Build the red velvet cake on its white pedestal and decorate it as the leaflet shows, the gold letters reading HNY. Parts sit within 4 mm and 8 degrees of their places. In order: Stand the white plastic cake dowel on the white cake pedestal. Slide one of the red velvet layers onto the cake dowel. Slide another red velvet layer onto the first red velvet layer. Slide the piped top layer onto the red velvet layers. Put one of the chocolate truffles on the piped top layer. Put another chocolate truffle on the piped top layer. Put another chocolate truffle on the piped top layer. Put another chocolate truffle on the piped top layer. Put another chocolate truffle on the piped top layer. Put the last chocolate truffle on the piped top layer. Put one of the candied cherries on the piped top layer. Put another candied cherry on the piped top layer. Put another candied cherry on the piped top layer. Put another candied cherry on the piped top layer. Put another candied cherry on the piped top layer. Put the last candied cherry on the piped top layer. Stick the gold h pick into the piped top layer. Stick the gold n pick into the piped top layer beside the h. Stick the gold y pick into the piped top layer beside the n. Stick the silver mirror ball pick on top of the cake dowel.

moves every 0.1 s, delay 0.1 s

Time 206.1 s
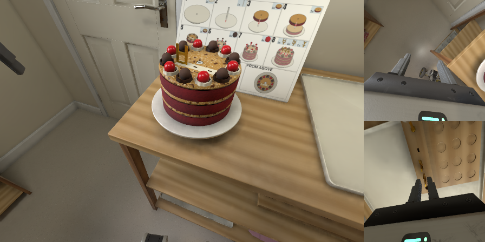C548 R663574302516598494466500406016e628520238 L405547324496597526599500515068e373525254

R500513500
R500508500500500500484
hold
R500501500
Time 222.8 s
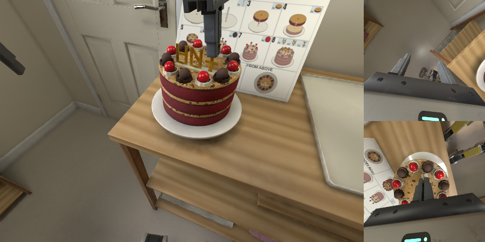C548 R515538326515599492451500413002e559480281 L405547324496597526599500515068e373525254

R500501500
hold
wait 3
R500501500
R500503500
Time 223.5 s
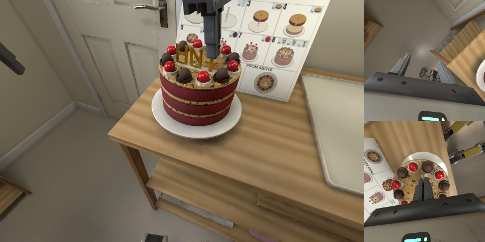C548 R515539326515599492451500413002e559481281 L405547324496597526599500515068e373525254

R500504500
R500505500
R500506500
R500506500
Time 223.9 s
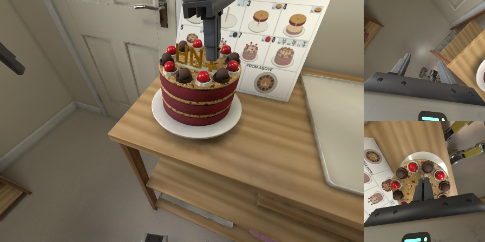C548 R515541326515599492451500413002e560481282 L405547324496597526599500515068e373525254

R500505500
R500504500
R500503500
hold
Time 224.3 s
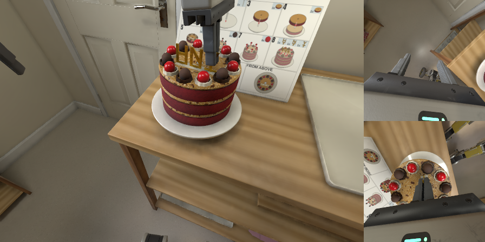C548 R515543326515599492451500413002e560482282 L405547324496597526599500515068e373525254

hold
R500501500500500500511
hold
hold
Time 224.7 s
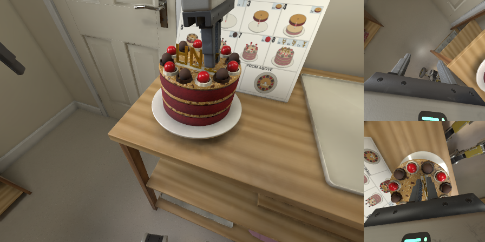C548 R515543326515599492451500413013e560482282 L405547324496597526599500515068e373525254

hold
R500499500
R500495500
R500488500
R501479499
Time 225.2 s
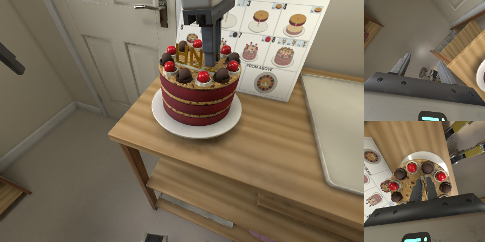C548 R515541326515599492451500413013e560482282 L405547324496597526599500515068e373525254

R505473499
R514475498500500499500
R524481495
R537491492500499499500
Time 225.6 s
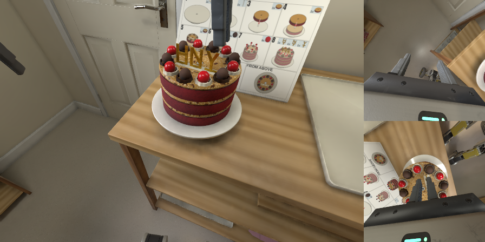C548 R520531326516598492451501413013e561479279 L405547324496597526599500515068e373525254

R549500491500499499500
R557508489500499498500
R561513488500499498500
R563515487500499498500
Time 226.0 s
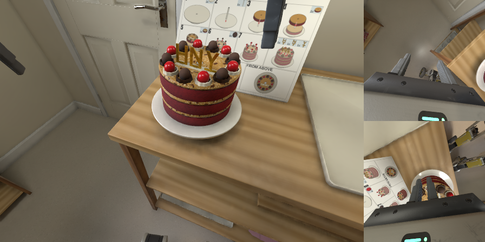C548 R545533320518598493452502412013e583477270 L405547324496597526599500515068e373525254

R564515488500499498500
R564515487500499497500e541511474
R564515487e538513473
R564514487500499498500e538520474
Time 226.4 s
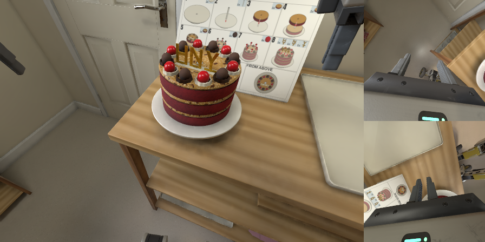C548 R574540315520598494454504411013e602482258 L405547324496597526599500515068e373525254

R564513487500499498529e539529475
R564513487500499497500e536533475
R565512488500499497500e532535475
R565511488500499497500
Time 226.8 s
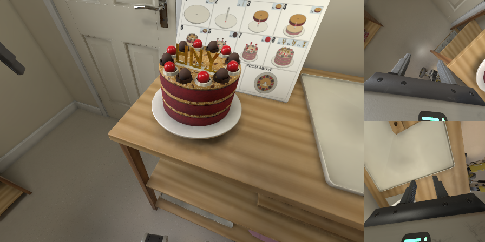C548 R602546309523597495456506411042e619497247 L405547324496597526599500515068e372525254

R566510487e522535475
R566510487500499497500
R566510487
R565509487500499497500
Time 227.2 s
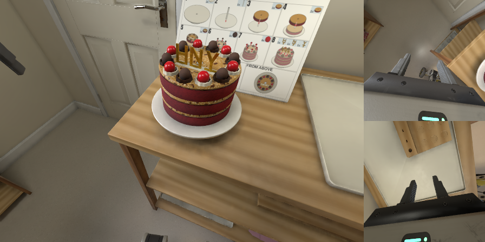C548 R630550304526597495457507410042e626510236 L404547324496597526599500515068e372525254

R566509488
R566509488500499497500
R566509487e503515494
R566508487501499497500
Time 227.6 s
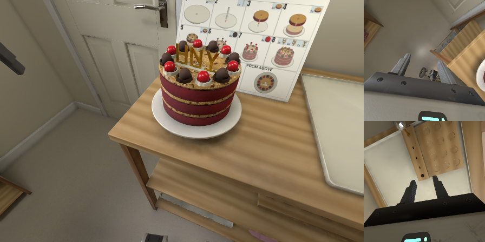C548 R659555298528596496459508409042e629518232 L405547324496597526599500515068e373525254

R567509488
R564508489500499497500
R558507490500499497500
R543504492501500497500
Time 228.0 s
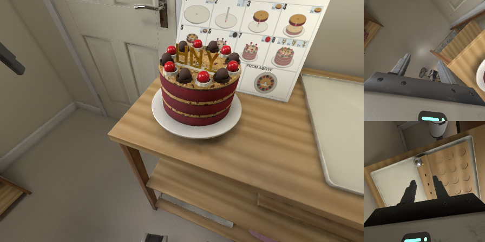C548 R686559292530595496460509409042e628518236 L405547324496597526599500515068e372525254

R528502496
R514500499
hold
hold
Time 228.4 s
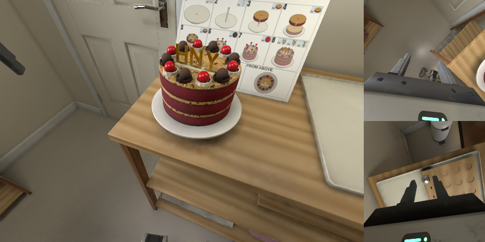C548 R693560291532595497460510409042e627517240 L404547324496597526599500515068e372525254

hold
R501504501
R501509501
R501515501
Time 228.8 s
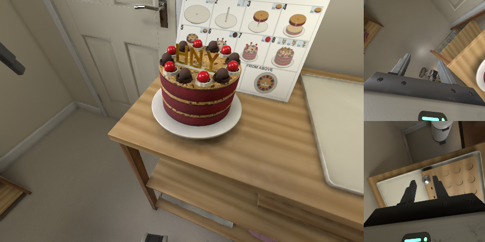C548 R694561291532595497460511409042e627517240 L405547324496597526599500515068e373525254

R501519500
R501517500
R500511500500499500479
R499505500
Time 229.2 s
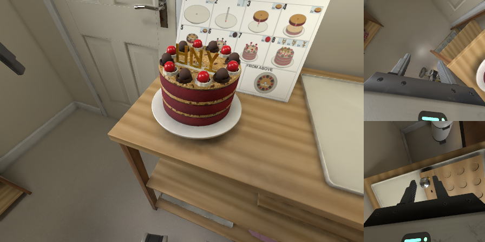C548 R694568291532595497461510409028e628520240 L404547324496597526599500515068e372525254

hold
hold
hold
R500497500500500500496
R500492500
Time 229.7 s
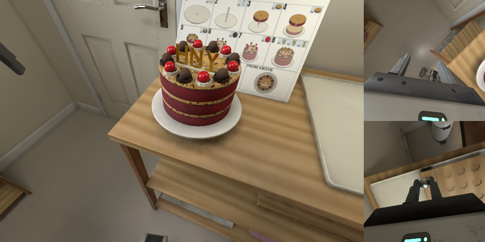C548 R694568291533594497461511409025e628520239 L405547324496597526599500515068e373525254

R500483500
R500476501
R499473501
R497473501
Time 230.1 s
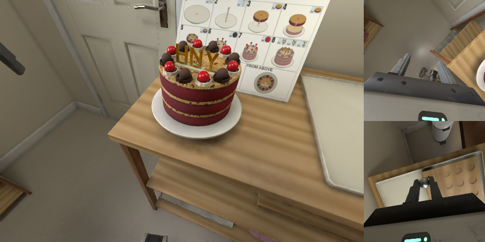C548 R694559292533594497461511409025e627517241 L405547324496597526599500515068e373525254

R487474503500496500500
R473476507500491500500
R457480511500486500500
R445483515500481501500
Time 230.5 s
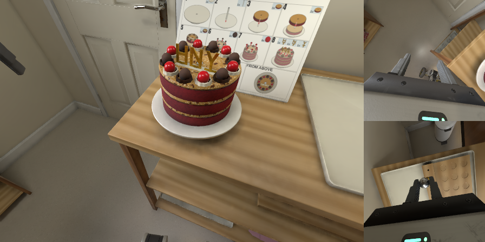C548 R682548295533594502473511404025e628517235 L405547324496597526599500515068e372525255

R439484516499476501500
R437484516499474501500
R436483516500474501500
R436483517500475501500e499493499
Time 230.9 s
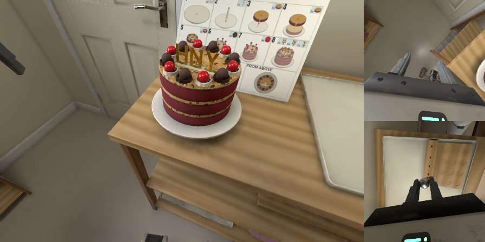C548 R655541302531594513510511401025e629519229 L405547324496597526599500515068e373525254

R436483517499475501500e497486504
R435483517499476501500
R435484517500476501500
R435484517500476501500
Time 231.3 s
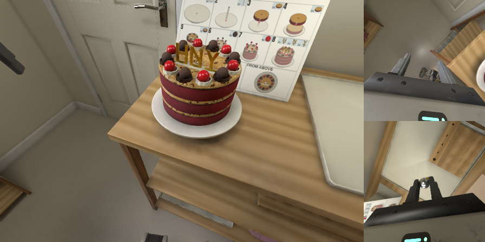C548 R631533308525594522540510409025e628514231 L405546324496597526599500515068e373525255

R435484516500475501500
R434484516499475501500
R433486517499476501500e487474522
R433487517500475501500e484473523
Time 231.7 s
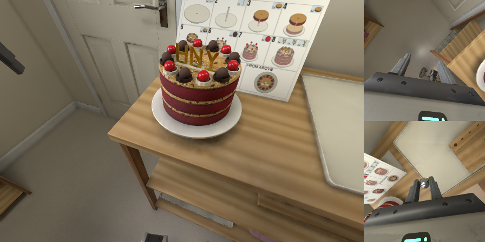C548 R603526315516594529571510430025e624506239 L405546324496597526599500515068e373525255

R434487516500475501500e482476525
R433488516500475501500e479478528
R432490516500475501500e475479530
R432491516500475501500e472481530
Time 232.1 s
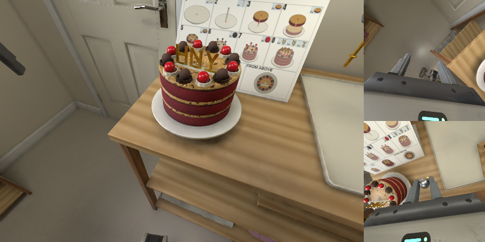C548 R574521321505594533591509460025e616495250 L405547324496597526599500515068e372525254

R433491516500475501500e469484532
R433493516499475501500e467487533
R432496515499474501500e465490533
R433499515500473501500e463495532
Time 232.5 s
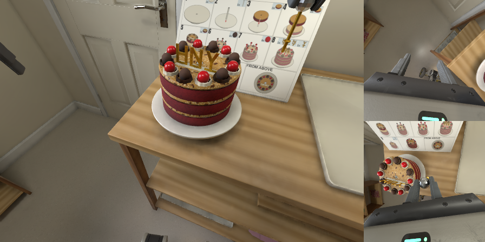C548 R541517329491595530600509502025e599486268 L405547324496597526599500515068e373525254

R437504514501476501500e464499529
R443510512500481501500
R456516509500486501500
R470520507500489501500
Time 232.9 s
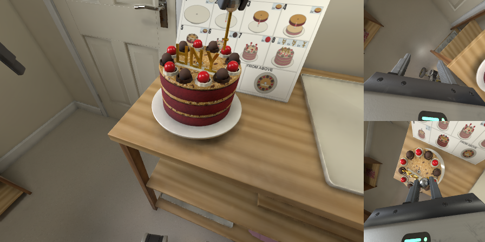C548 R518520333482595526595510530025e586486277 L405547324496597526599500515068e373525254

R483517505500494501500
R492511502500497501500
R497505500
hold
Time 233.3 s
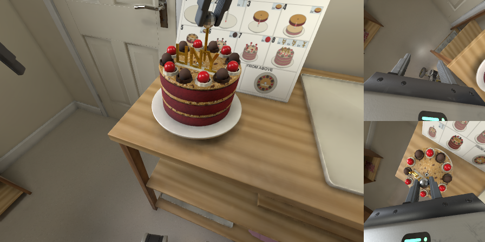C548 R511527335479595524592511538025e582489282 L405547324496597526599500515068e373525254

hold
R500501501
R499501501
R498501502
R497502503
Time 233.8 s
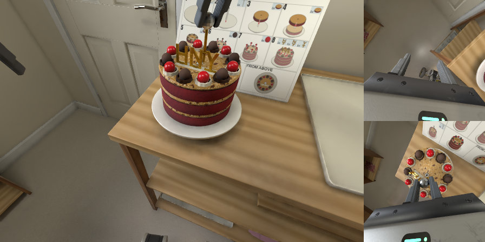C548 R511527335479595524592511538025e581489282 L405547324496597526599500515068e372525254

R497503503
R497503503
R497504502
R498505501
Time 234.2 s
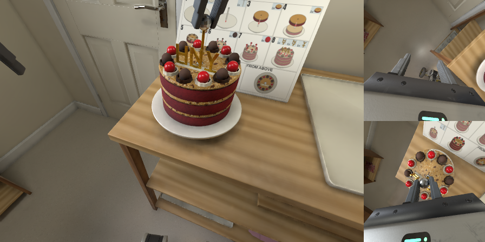C548 R510528336479595524592511538025e580490283 L405547324496597526599500515068e373525254

R499505501
R500505500
R500505500
R500506500
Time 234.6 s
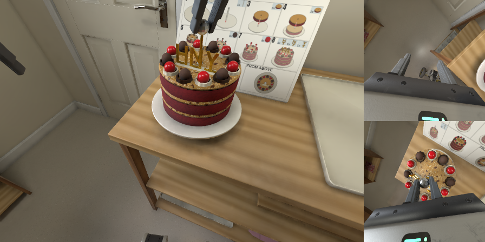C548 R509531337479595524592511538025e580491284 L405547324496597526599500515068e373525254

R500506500
R500506500
R500505500
R500505500
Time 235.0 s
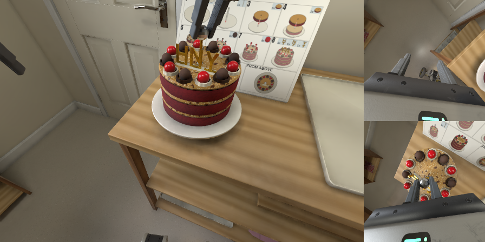C548 R509533337479595525592511538025e581492284 L405547324496597526599500515068e372525254

R500504500
R500504500
R500500500500500500500
hold
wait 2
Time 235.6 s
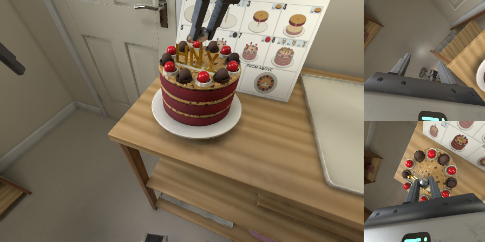C548 R509533337479594525592511538025e581492284 L404547324496597526599500515068e373525254

hold
hold
R500500500500500500517
hold
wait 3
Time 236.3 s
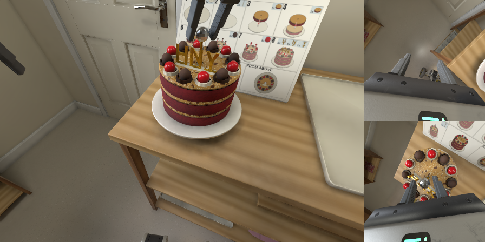C548 R509533337479595525592511538042e581492284 L405547324496597526599500515068e373525254

R500495500
R501488500
R502479498
R505473496
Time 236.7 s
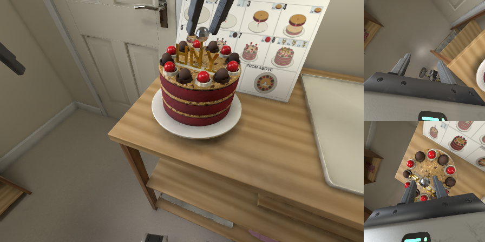C548 R510528336479594525592511538042e580490283 L405547324496597526599500515068e373525254

R514474489
R525479481
R535485475
R540490471
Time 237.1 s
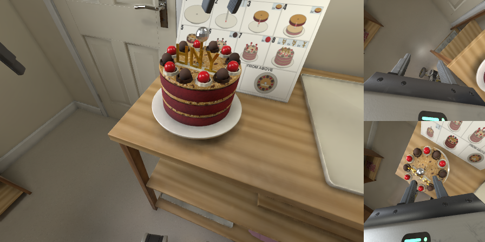C548 R520519329479594525592511538042e589488277 L405547324496597526599500515068e373525254

R543492469
R543492468
R541492469e532505469
R538493472
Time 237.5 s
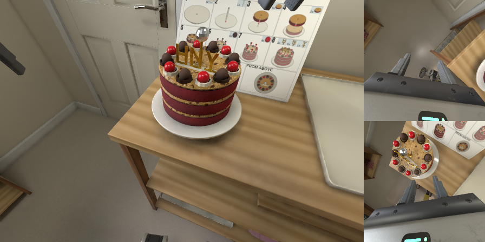C548 R538515315478594526592511538042e606490264 L404547324496597526599500515068e372525254

R529494478
R519496486
R509499493
hold
